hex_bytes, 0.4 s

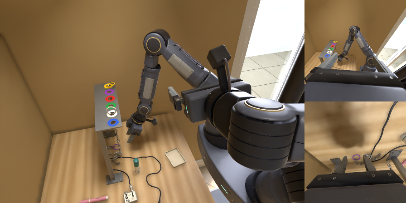R -154 834 743, -44 90 -7, 15 0 -99, 49. L 92 264 380, -14 33 93, 98 -12 19, 110. Base. Camera 1645, -2 63 78, 100 4 0

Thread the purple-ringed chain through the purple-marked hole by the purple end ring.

59C80AA7580080C8148D1800800800800800800000800800800
